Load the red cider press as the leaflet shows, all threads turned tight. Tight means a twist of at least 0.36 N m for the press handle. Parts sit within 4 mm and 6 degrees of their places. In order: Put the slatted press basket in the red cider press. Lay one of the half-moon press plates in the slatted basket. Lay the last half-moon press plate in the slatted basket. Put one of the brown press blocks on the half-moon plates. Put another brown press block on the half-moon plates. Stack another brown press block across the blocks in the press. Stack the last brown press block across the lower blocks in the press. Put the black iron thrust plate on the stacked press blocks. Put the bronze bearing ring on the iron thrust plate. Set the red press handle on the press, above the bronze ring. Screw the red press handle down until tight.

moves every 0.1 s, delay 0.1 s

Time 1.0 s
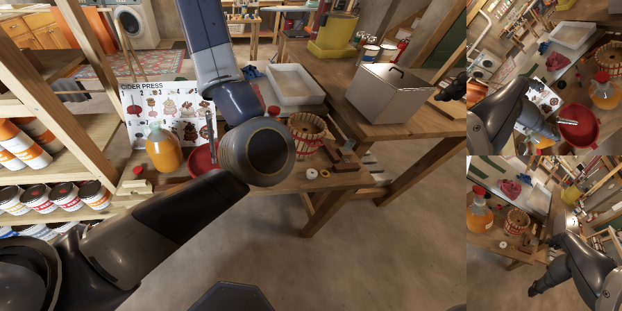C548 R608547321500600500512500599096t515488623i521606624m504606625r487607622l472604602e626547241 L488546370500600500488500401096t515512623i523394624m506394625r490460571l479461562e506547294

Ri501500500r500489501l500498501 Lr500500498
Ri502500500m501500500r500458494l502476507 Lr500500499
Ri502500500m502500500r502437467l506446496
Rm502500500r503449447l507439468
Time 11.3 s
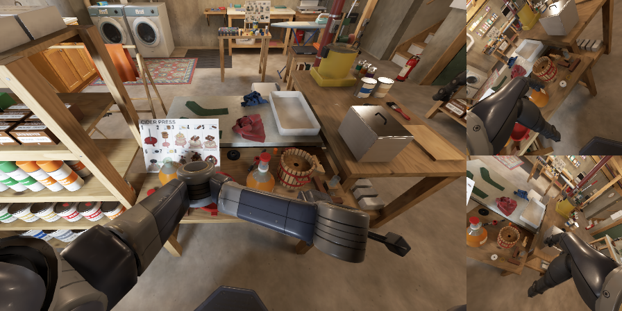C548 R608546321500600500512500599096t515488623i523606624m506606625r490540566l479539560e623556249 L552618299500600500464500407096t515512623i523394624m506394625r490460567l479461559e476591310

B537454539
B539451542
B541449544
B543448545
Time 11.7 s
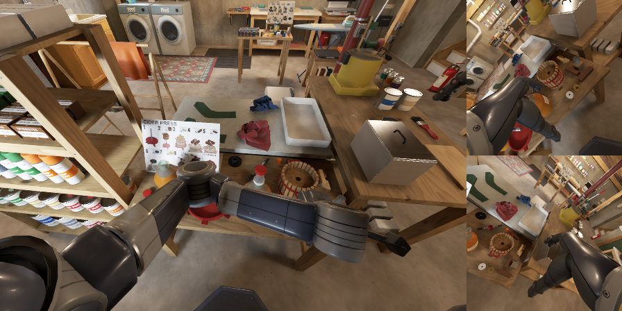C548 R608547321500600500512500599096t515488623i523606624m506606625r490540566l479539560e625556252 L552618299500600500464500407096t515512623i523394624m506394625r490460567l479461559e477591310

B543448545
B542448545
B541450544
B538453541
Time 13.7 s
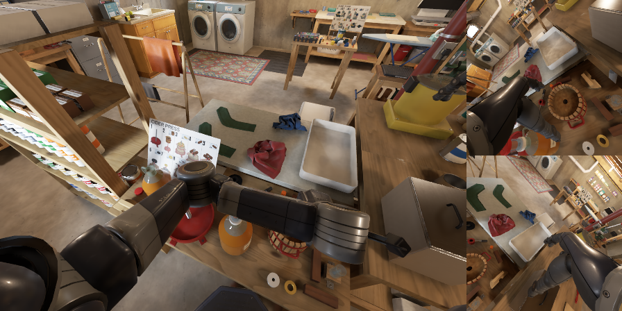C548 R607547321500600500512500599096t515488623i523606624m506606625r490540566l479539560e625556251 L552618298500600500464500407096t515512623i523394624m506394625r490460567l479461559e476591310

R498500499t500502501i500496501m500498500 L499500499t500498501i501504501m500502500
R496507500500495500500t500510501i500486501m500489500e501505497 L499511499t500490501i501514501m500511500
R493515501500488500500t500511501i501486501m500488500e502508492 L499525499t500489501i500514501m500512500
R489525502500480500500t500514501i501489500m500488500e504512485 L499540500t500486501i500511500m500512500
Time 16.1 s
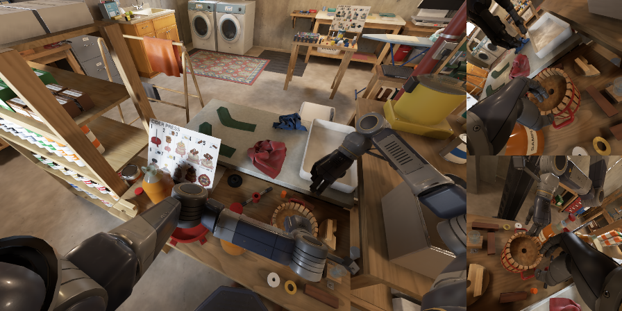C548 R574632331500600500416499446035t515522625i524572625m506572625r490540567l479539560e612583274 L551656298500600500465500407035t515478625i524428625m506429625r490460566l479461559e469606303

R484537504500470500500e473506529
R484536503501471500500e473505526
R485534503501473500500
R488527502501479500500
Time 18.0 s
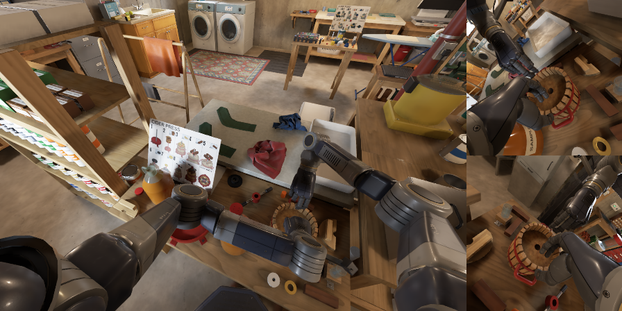C548 R565658334500600499464499407034t515523625i524572625m506571625r490540566l479539560e593588292 L551659298500600500464500407034t515477625i524428625m506429625r490460566l479461559e469606303

R500520500t500505499i500498500m500497499 L498520500t500495499m500502500
R499518499t500500501i500498500m500498500 L499518499t499500500i500502500m500502500
R499514499t500505499i500498500 L499514499t500494499i500502500
R499508499t501513497i499494499m500495499r500500498l501501498 L499508499t501487497i499506499m500506498r500500498l500499498e501500500
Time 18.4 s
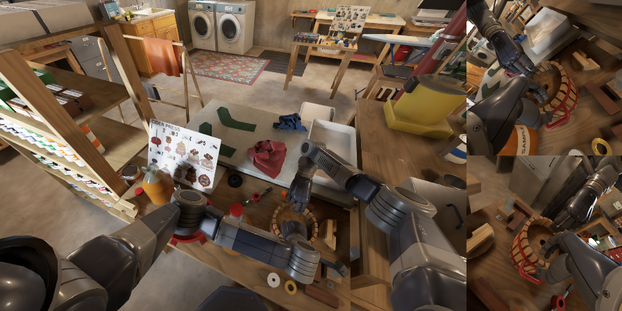C548 R565668335500600500464500407026t515527624i524569625m506568625r490540566l478539559e588593292 L551668299500600500465500406026t515472624i524432625m506432625r490460566l479461559e467610300

Rt500499500i500499500m500500501r500500501l501500501 Lt500499500i500501500m500501500r499500500l500499500
Rr500500501 Lt500506501r500500501l500500501
Ri500498501m500498501 Lt500506502i500502501m501501502
Rt500498500m500495500 L499500499t500503501m500504501
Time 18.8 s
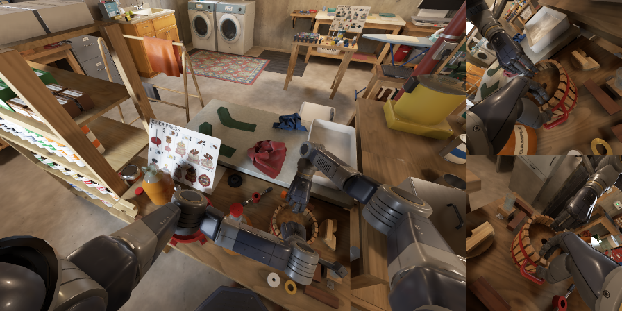C548 R565669335500600500464500407024t515527624i524567625m506567626r490540566l479539560e588593292 L551669299500600500464500407024t515472624i524433625m506434625r490460566l479461560e468610301

Ri500495500m500494500 Li500505500m500505500
Ri500494500m500495500 Li500506500m500506500
Ri500494500m500495500 Li500506500m500506500
Rt500499501i500494500m500494500 Li500506500m500505500
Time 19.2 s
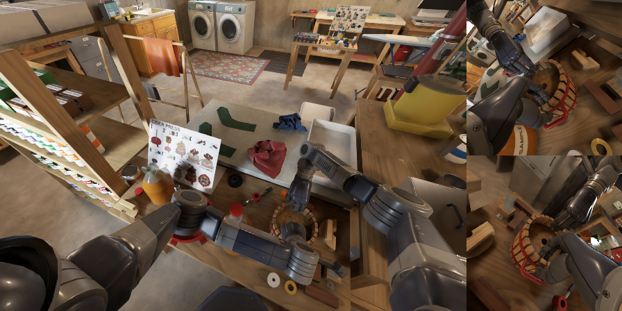C548 R565669335500600500464500407018t515528624i524561626m506560626r490540566l479539560e588593292 L551669299500600500464500407018t515473625i524439626m506440626r490460566l479461560e468610300

Ri500494500m500494500 Li500506500m500506500
Rt500502500i500497499m500498499 Lt500498500i500503500m500501500
Rt501513496i499494497m500494496r500501498l500500498 Lt501491498i499504498m500504497r500500499l500500499
R500500500t502523492i498489495m499490494r500500497l500500497 Lt502480494i498509495m499509494r500500497l500500498
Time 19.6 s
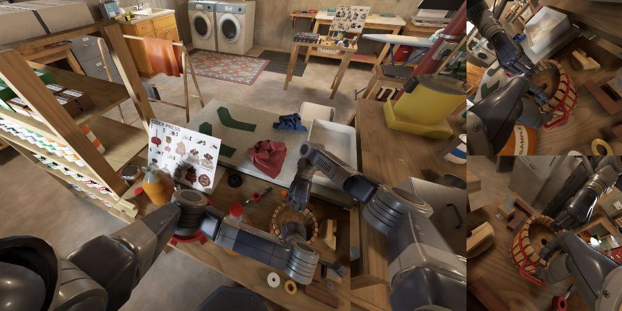C548 R565668335500600500464500407014t515528624i524557626m506557626r490540566l479539560e588593293 L551669299500600500465500406014t515472625i524443626m506443626r490460566l479461560e468610301

Rt503527489i497486494m499486492r500500497 Lt503472489i497514493m499514492l501500497
Ri497486494r500500497l501500497 Lt503473489i497515494m499514493r500500497
Rt503525490i496484493m499485492r500500497 Li497515494m499515493r500500497l501499497
Rr500500497l501501498 Lt502474489r500500497
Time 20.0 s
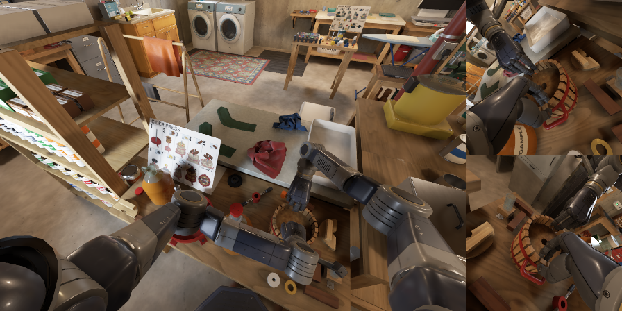C548 R565669335500600500464500407007t515534623i523556625m505556625r490540562l479539556e588593292 L551669299500600500465500407007t516466623i523444625m507444625r491460562l479461556e468610300

R499499500r500500497l500500498 Lr500500497l500500498
R498500500l500500498 L499500498r500500497l500500498
Rr500501497l500500498
Lr499499498l500499498
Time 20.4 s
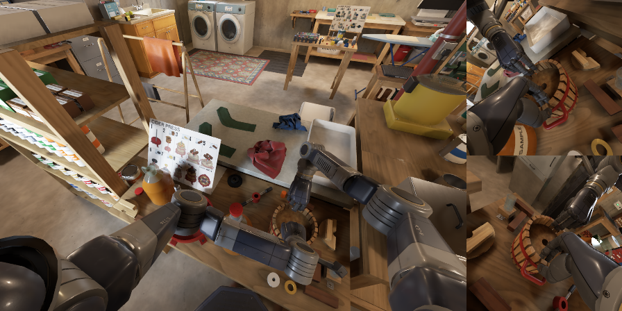C548 R565669335500600500465500406007t514534623i521556625m502556625r491540559l479539554e588593293 L551669299500600500465500406007t516466623i523444625m507444625r491460559l479460554e468610301

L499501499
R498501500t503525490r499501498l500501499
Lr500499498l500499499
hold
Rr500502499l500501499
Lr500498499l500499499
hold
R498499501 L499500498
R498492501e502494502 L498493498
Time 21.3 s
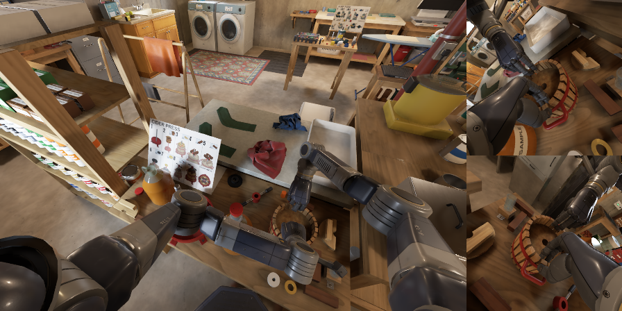C548 R566669335500600500465500406007t514534623i521556625m502556625r490543556l478542551e588593293 L551669299500600500465500407007t516466623i523445625m507445625r490458556l478458551e468610301

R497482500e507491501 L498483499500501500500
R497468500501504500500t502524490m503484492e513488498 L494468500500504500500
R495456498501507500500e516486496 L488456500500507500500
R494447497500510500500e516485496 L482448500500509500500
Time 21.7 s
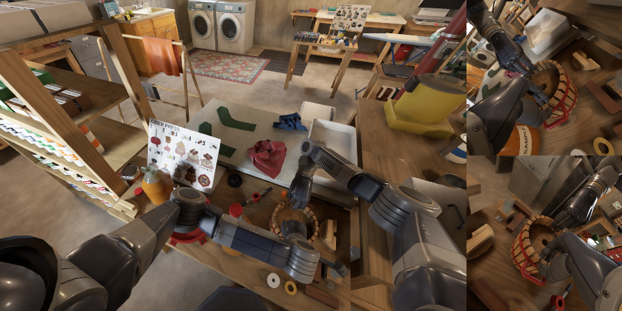C548 R564661334500600500461500408007t514534623i521556625m504556625r490543556l478542551e593589290 L549661299499600500461500408006t516466623i523444625m507445625r490457556l478458551e464606303

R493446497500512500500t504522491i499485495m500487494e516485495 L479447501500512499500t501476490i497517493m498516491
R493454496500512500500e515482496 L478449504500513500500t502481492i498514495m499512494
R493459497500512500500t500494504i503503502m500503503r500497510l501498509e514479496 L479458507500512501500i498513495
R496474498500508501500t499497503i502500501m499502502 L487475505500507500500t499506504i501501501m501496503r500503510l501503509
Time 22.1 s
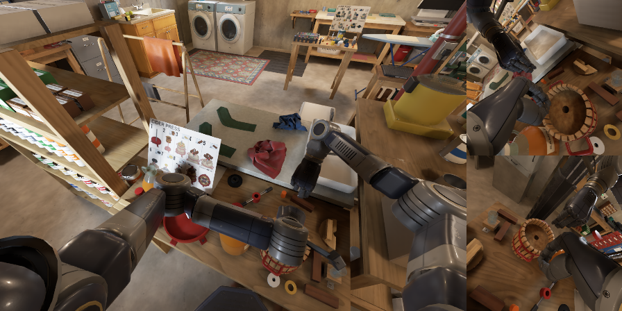C548 R563641334500600501448501414000t516543621i522550624m507548623r490543556l478542551e599583289 L543641301500600500448500415000t516455620i523449624m505453622r490457556l478458551e457601310

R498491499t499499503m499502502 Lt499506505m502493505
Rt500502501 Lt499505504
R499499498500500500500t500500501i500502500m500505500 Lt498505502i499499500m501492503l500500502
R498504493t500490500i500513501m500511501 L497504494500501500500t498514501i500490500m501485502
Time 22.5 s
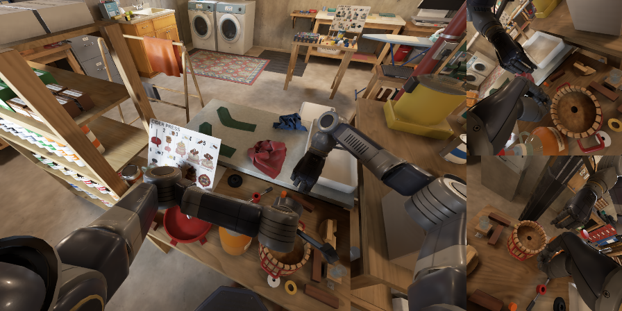C548 R562635334499600501442500418000t515540624i524551625m506551625r490540566l479539560e602580288 L539635302500600500442500418000t517456623i525447626m506452624r490460565l479461559e453598312

R497512487500501500500t500483500i500520500m500515500 L495512488t498522501i500482500m500477501
R496522479500503500500t500483500m500517500 L493521481500502500500i500486500m500482500
R495529472500503499500 L491529474500503500500i499489499
R494531469500503499500i500504500m500506500e509519478 L491531472500503500500t500504500e494514491
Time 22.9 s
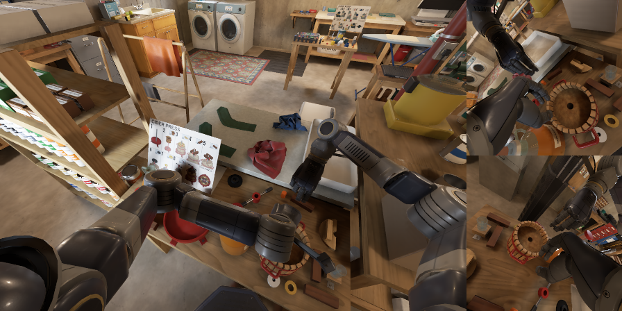C548 R561640329499600501441500420026t515526625i524568626m506566625r490540566l479539560e604584283 L538640297500600500441500419027t515474624i525433626m506432625r490460566l479461559e452601310

R494529470500503500500e508517479 L492529473500503500500e495511492
R496523476499503500500 L492524479500503500500i500499500e496509493
R496516483 L494517485
R497509491 L496509492500501500500
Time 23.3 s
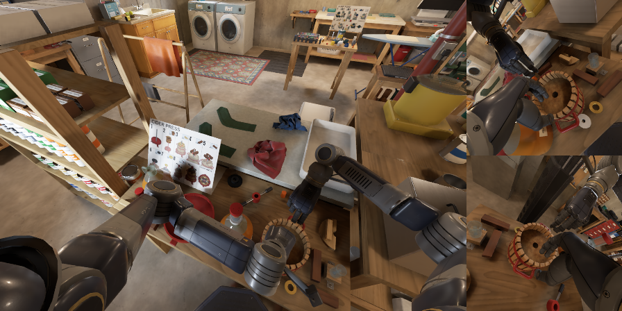C548 R559653317500600500437500422035t515522625i524572626m506572625r490540566l479539560e608592274 L535653287500600500437500422035t515478624i524428625m506428625r490460566l479461559e450607307

L498503497
R499500499
hold
Rt500503500i500498500m500498500 Lt500498500i500501500m500502500
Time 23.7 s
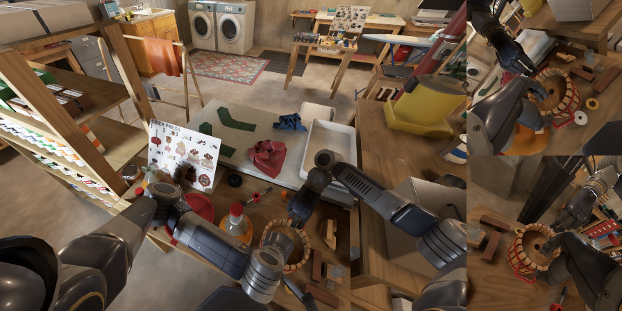C548 R559656315500600500437500423035t515521625i524572626m506572625r490540566l479539560e608594272 L534656285500600500436500423035t515478624i524428625m506428625r490460566l479461559e450608305

R499506499t500506499l500500499 L499506499t500496500
R499515499t500502500l500499500 L499515499t500499500m500501500
R498520499500501501500i500499500m500499500 L499520500t500496499i500502500m500502500
R499520499t500501500i500498500m500499500 L499521499t500499500i500500501m500501500
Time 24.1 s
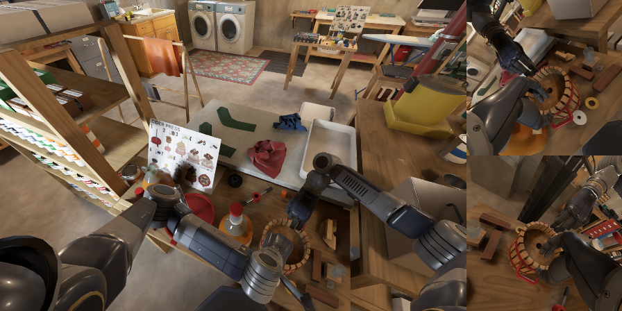C548 R559660315500600500437500423030t515525624i524570626m506570625r490540566l479539560e607595273 L534660285500600500436500423031t515476624i524429625m506430625r490460566l479461559e449609305

R499519499t500503500m500499500 L499519499t500498500i500501500e499502498
R499516499t500501500 L499516499t501491498i499504499m500504499r500499499l500500499
R499510499i500499500m500498500 L499510500t500499500i500502500m500501500r500500501l501500500
Lt500494499i500505499m500503499r500500499l500500499
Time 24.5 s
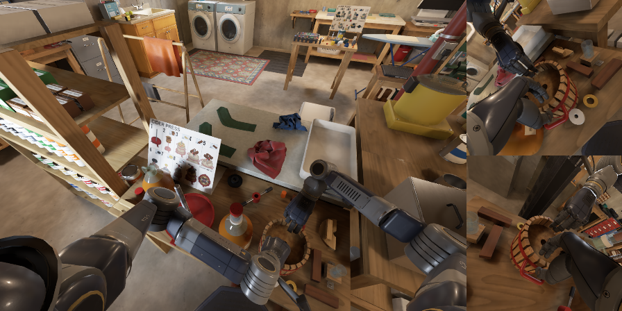C548 R558668315499600500436499423027t515526625i524568626m506569625r490540566l479539560e604599272 L534668285500600500436500423022t516469623i523432625m506433625r490460565l479461559e448611303

L499500499t499504501i501500500m500500501r500500501l500500501
Rt500502500i500498500m500499500 Lt500502501i500501500
Rt500506500i500494500m500495500 Lt500498501i500503501m500504501
L499500499m500505500
Rt500505500i500494500m500495500 Lt500495500i500505500m500506500
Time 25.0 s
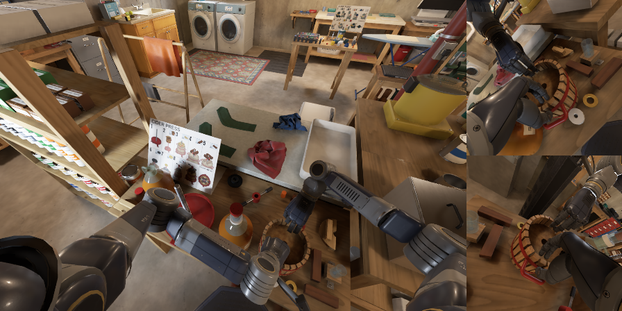C548 R558668315499600500436499423020t515529625i524564626m506565625r490540566l479539560e604599272 L534668285500600500436500423020t515470625i524435626m506435626r490460566l479461560e448611303

R499500499t500505500i500494500m500495500 Lt500495500i500506500m500506500
Rt500505500i500494500m500495500 Lt500500499i500506500m500506500
Rt500501500i500494500m500495500 Li500506500m500506500
Rt500500499i500499499m500495500 Lt500501500i500506500m500501500
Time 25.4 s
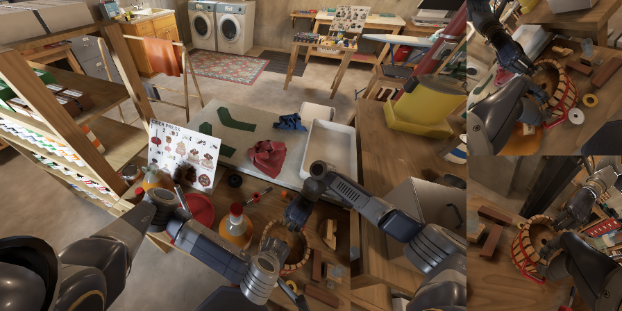C548 R558669315499600500436499423011t515533625i524558626m506559625r490540566l479539560e604599272 L534669285500600500436500423011t515468624i524441626m506442626r490460566l479461560e448611303

Rt500505499i499496499m500499500 Lt501491498i499504498m500504498r500500499l500500499
Rt501518495i498491497m499495497r500500498l500501498 Lt502479493i498508496m499509495r500500497l500500497
Rt503529489i497486495m499490494r500500497l501500497 Lt503469487i497513493m499514492l501500497
Rt504533485i497483493m499486492l501500497 Lt503470487i497515494m499514492r500500497
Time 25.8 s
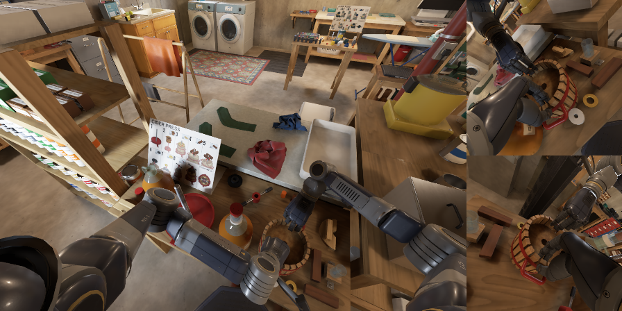C548 R558669315499600500436499423009t515533625i524557626m506557626r490540565l479539559e604599272 L534669285500600500436500423008t515466624i524443625m506443626r490460565l478461559e448611303

R499499499t503532485r500500497l501501497 Lr500500497l501499497
Rr500500497l501500497
Rl500500498 Lr500500497
Ri494483492r500500497l500500498 L499500500r500500497l500500498
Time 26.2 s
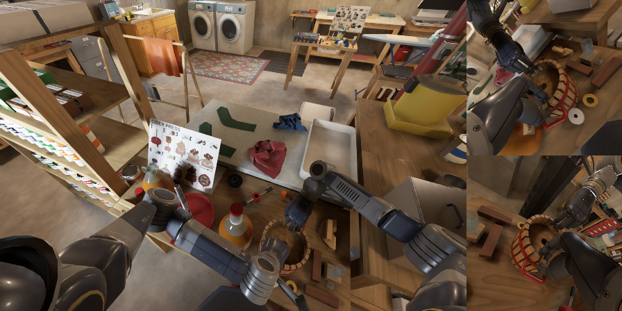C548 R558669315499600500436499423007t516535625i526556626m507557625r490540561l479539555e604599272 L534669285500600500436500423007t516465624i523443625m506444625r490460561l479460555e448611303

R499500499
Rr500501497l500501498 Lr500499497l500500498
R499500499 L499501500
hold
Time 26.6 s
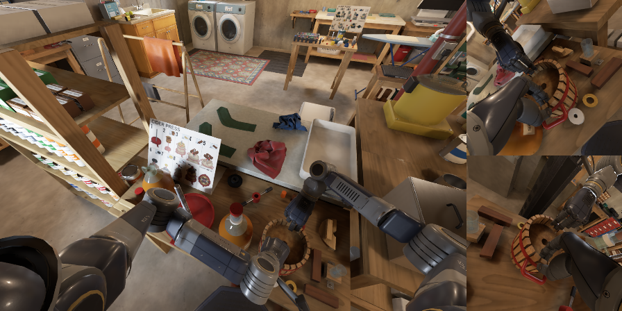C548 R559669315499600500436499423006t515535624i522557626m507557625r490541557l479540553e604600272 L534669285500600500436500423007t516465624i523444625m506444625r490459557l479460552e448611303

R498501499r500501499l500501499 Lr499499499l500499499
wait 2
R499497499r499501499l500501499e502496502 L499497499t502471487r500498499l500499499
R499493499 L499493499
R498489499 L499489500
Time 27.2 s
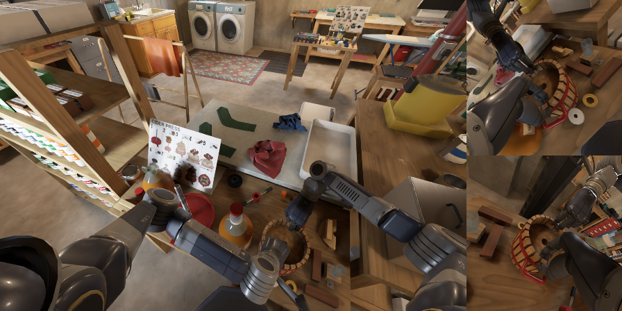C548 R559669315499600500436499423007t515535624i522556626m507557625r490541557l478541552e605599272 L534669285500600500436500423007t516465624i523443625m506444625r490458556l478459551e448611303

R498485499 L499486499
R498488498 L499489498
hold
R499493498 L499493498
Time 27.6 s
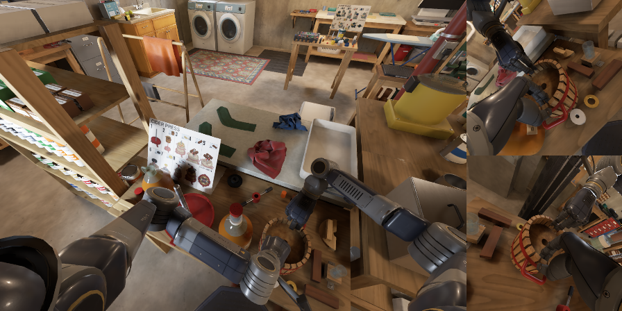C548 R558665314499600500436499423007t515535624i522557626m507557625r490542556l478542551e605598272 L534665285500600500436500423007t515466624i523444625m506444625r490457556l478458551e448611303

hold
hold
R499490498501500499500 L499490500
R499482498501501499500 L498483500501502500500
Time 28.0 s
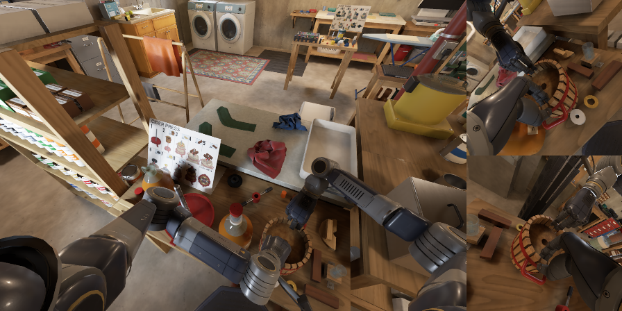C548 R558664314499600500436499423007t515535624i522557626m507557625r490542556l478542551e606597272 L534664284500600500436500423007t515466624i523444625m506444625r490457556l478458551e448610303

R499475498500502499500 L498476500501503500500e500489508
R500471497500503500500 L497471500500503500500e499487510
R501461496500505500500t502531486i499483493r500501500 L496461502500505500500e498484512
R502452495500507500500 L496453503500507500500e497481515
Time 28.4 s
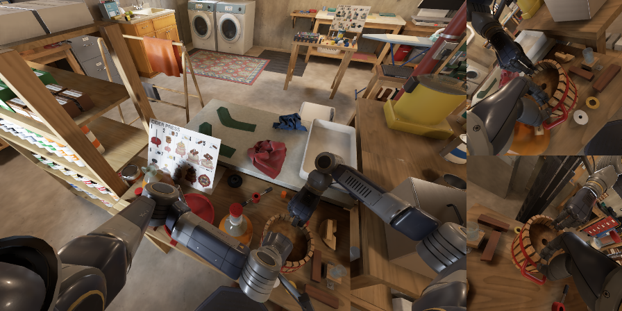C548 R559656314500600500434500425007t515535624i522557626m507557625r490542556l478542551e608595270 L533656285500600500434500425007t515466624i523444625m506444625r490457556l478458551e448607306

R502448495500508500500 L495449503500508500500e498478515
R502449494500508500500i497484494 L495448502500508500500e498477516
R502449494500508500500e513474496 L495448503500508500500e499477514
R502449494500508500500e514466497 L495448503500508500500e500476513
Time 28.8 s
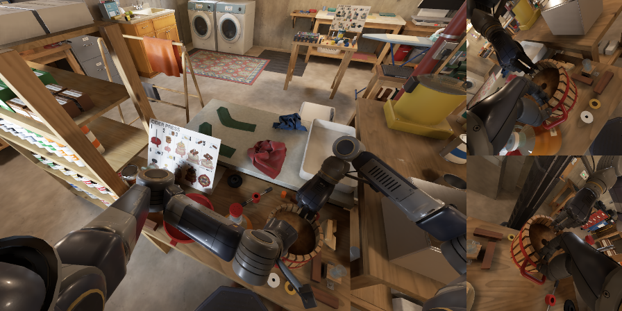C548 R561633312500600500424500435007t516535625i525557626m507557625r490543556l478542551e615585266 L531633287500600500425500434007t515466624i523444625m506444625r490457556l478458551e447596313

R502448494500507500500e512469497 L495448503500508500500e501475513
R501448494500507500500e509473497 L496448503500509500500e502474512
R501449494500508499500e509464495 L496448503500508500500e502474511
R501449494500508500500e508462494 L496448503500508500500e502472510
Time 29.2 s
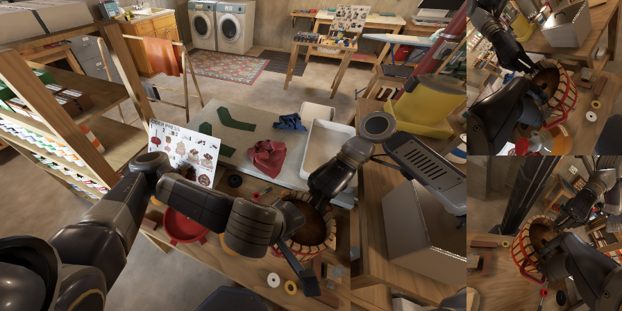C548 R562611310500600500417500444007t516534625i526556626m507556625r490543556l478542551e620570263 L530612289500600500417500444007t515466624i523444625m506444625r490457556l478458551e448585318

R501449494500507500500e505470495 L496449503500508500500
R500449494500507500500e503473497 L494449504500508500500
R495450495500509500500e501473498 L489449506500509500500e499484504
R488452496500510500500e499474501 L483451510500511500500e490484504
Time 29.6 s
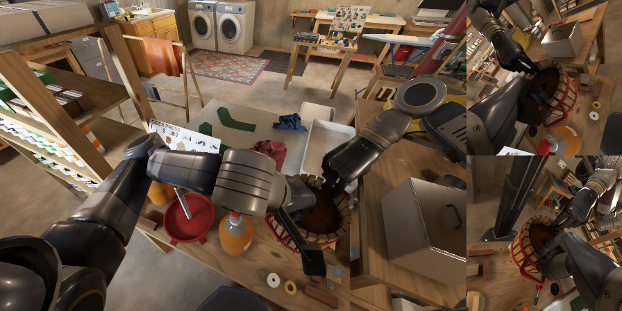C548 R563593309500600500412500453007t516535625i526557626m507556625r490543556l478542551e622561261 L528594291500600500412500453007t515465624i523444625m506444625r490457556l478458551e448577321

R478458499500511500500e496476505 L472458514500512500500e469479503
R468466502500512500500 L463465518500512500500e455483500
R460476504500512499500e491490518 L455476521500512500500e454501493
R456486505500512500500e489503526 L452486522500512500500e450510488
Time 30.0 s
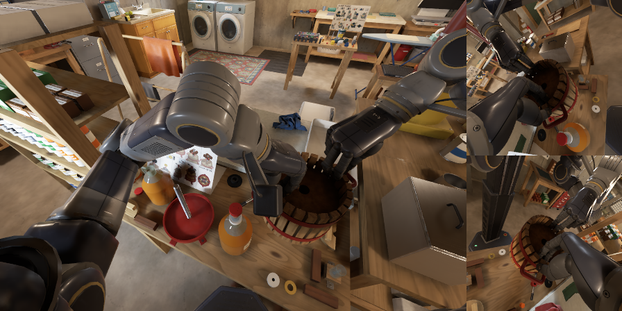C548 R553574309501600500404501472007t516534625i526556626m507556625r490543556l478542551e619549265 L515574298500600500404500472007t515465624i523444625m506443625r490457556l478458551e432570320

R455493506500512500500 L452493522500512500500e450510483
R455497506500511500500 L453496521500511500500e451508479
R455497506500510500500 L453497521500511500500e453508476
R454498506501510500500i495483493m498488494e481496527 L453497521500511500500e457503474
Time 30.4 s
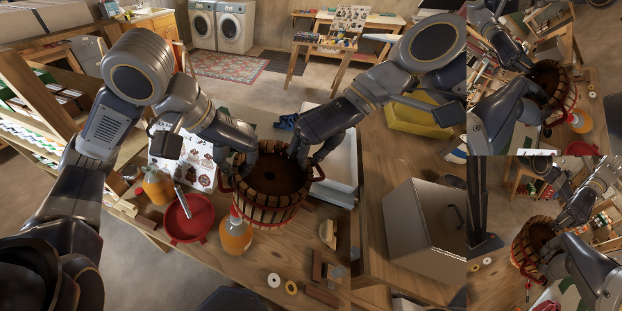C548 R536573312501600500401501487007t516534625i526556626m507556625r490543556l478542551e616548272 L498573307501600500401501487007t515465624i523444625m506443625r490457556l478458551e416574314

R453498507501511500500e479495528 L453497521500511501500e461498475
R453498507500511501500e477487524 L454498521500511501500e463491473
R454498507501511500500 L454498521500511501500e470489476
R454498507501510500500e470494527 L455497521501511501500e475485477
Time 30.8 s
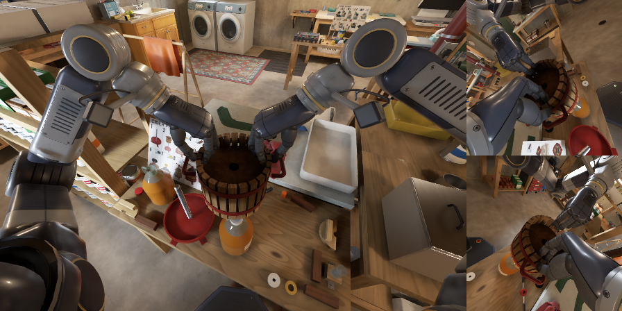C548 R513573316501600499400501506007t517534625i527556626m505556625r490543556l478542551e604541285 L475573318501600499400501506007t515465624i523444625m506443625r490457556l478458551e395573299

R454497507501510500500 L456497520501511501500e476478478
R454498507500511501500 L456497521500511501500e481473481
R454498507501511500500 L457496521500511500500e486468485
R454497507501511500500t500532485i493483492m501488494e459496523 L457496520501511500500e490468486
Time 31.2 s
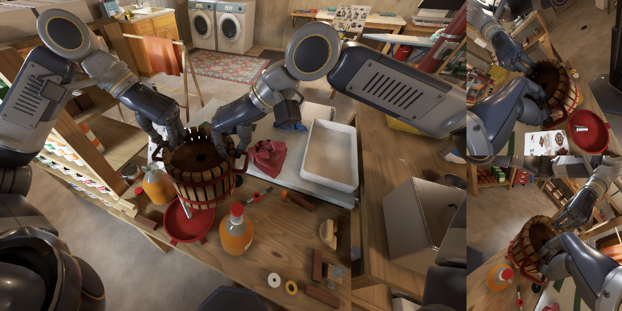C548 R493573319501600499403501522007t517534625i527556626m504556625r490543556l478542551e589535295 L455573329501600499402501522007t515465624i523443626m506443625r490457556l478458551e387562290

R454497507501510500500e457502522 L458497519501511501500e495468491
R456499507501510500500e457501518 L461498519501511501500e500469497
R467503506501508500500e466506514 L470501514501508501500e503481501
R479508504501505500500i498481492 L482506508501505501500e502492501
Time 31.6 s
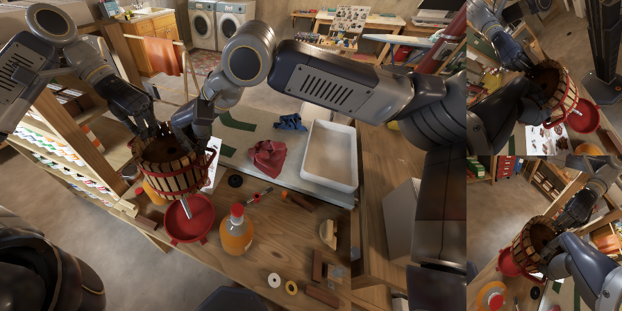C548 R473574323501600499407501537007t514535624i522557626m507556625r490543556l478542551e572537303 L437574338501600499407501537007t515465624i523444626m506443625r490457556l478458551e386551287

R492513501501503500500 L494512503501503501500e500496498
R501516499 L501515499e499500498
R504518498 L503517497e499507500
R502519498 L502518497e499509500
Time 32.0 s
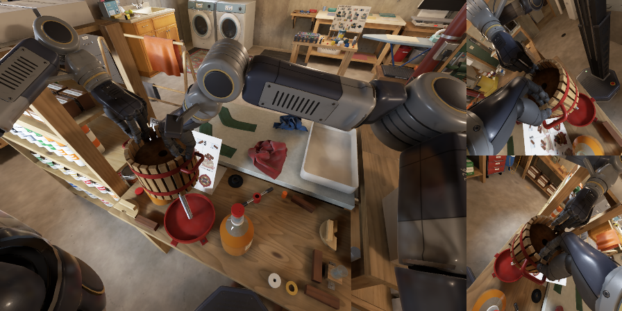C548 R469580324501600499409501540007t515535624i523557626m507556625r490543556l478542551e570539304 L434580340501600500408501540007t515465624i523443626m506443625r490457556l478458551e385551286

R501518499 L501517498e499510500
R500515498 L500514498e500509502
R501507498 L501507497e500505501
Le501502502
